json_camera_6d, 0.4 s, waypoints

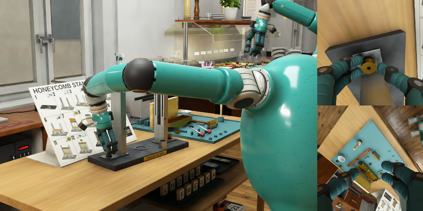R 421 -250 1868, -29 91 29, 27 36 -89, 38, tips 0 -28 145, 12 27 147, -12 27 147. L -177 154 1428, 15 92 35, -51 -23 83, 24, tips 0 21 144, 12 -20 146, -12 -21 146. Base. Camera 480, 0 -98 -19
{"right": {"position": [0.421, -0.250, 1.868], "rotation": [0.920, 0.179, 0.347, 0.266, 0.363, -0.893], "gripper": 0.038, "thumb": [0.000, -0.028, 0.145], "index": [0.012, 0.027, 0.147], "middle": [-0.012, 0.027, 0.147]}, "left": {"position": [-0.177, 0.154, 1.428], "rotation": [-0.846, 0.305, -0.437, -0.511, -0.232, 0.828], "gripper": 0.024, "thumb": [0.000, 0.021, 0.144], "index": [0.012, -0.020, 0.146], "middle": [-0.012, -0.021, 0.146]}, "base": [0.000, 0.000, 0.000]}

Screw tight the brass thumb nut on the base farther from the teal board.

{"right": {"position": [0.421, -0.250, 1.868], "rotation": [0.921, 0.179, 0.346, 0.266, 0.359, -0.895], "gripper": 0.038, "thumb": [0.000, -0.028, 0.145], "index": [0.012, 0.027, 0.147], "middle": [-0.012, 0.028, 0.147]}, "left": {"position": [-0.177, 0.155, 1.428], "rotation": [-0.201, 0.381, -0.902, -0.967, 0.069, 0.245], "gripper": 0.017, "thumb": [0.000, 0.016, 0.145], "index": [0.012, -0.016, 0.146], "middle": [-0.012, -0.016, 0.146]}, "base": [0.000, 0.000, 0.000]}
